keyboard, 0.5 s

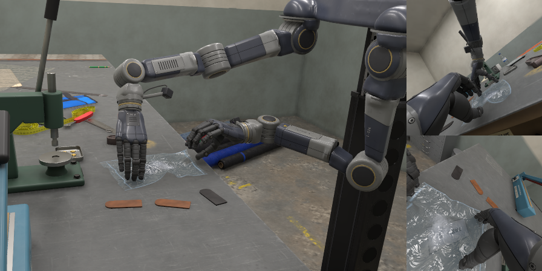R -150 443 1029, -7 99 8, 29 9 -95, 96, tips 15 -12 123, 21 106 124, 4 106 126, -13 107 122, -28 103 103. L 4 422 1109, -69 62 -39, 54 79 30, 34, tips 15 -22 125, 21 -71 125, 4 -71 126, -12 -72 122, -28 -74 109. Camera 463, 2 32 95, 100 -6 0

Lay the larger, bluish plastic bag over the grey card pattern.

R> a3 r38 w8 k1 q1 j1 L> d58 r22 s50 i1 e3 l2 x1
